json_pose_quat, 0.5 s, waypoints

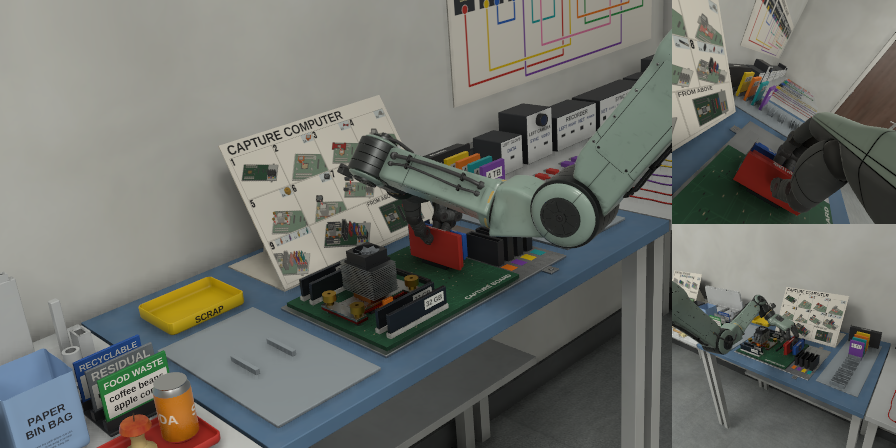R 694 -39 883, 13 -21 -97, 0 -98 22, 16, tips 20 39 147, 31 74 150, 11 74 149, -13 52 68. Base. Camera -389 1007 1493, 74 -56 -36, -63 -76 -11
{"arm": {"position": [0.694, -0.039, 0.883], "rotation": [0.108, 0.992, 0.007, 0.063], "gripper": 0.016, "thumb": [0.020, 0.039, 0.147], "index": [0.031, 0.074, 0.150], "middle": [0.011, 0.074, 0.149], "ring": [-0.013, 0.052, 0.068]}, "base": [0.000, 0.000, 0.000]}

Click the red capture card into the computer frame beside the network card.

{"arm": {"position": [0.694, -0.040, 0.896], "rotation": [0.109, 0.992, 0.007, 0.063], "gripper": 0.018, "index": [0.031, 0.076, 0.150], "middle": [0.011, 0.076, 0.149]}}
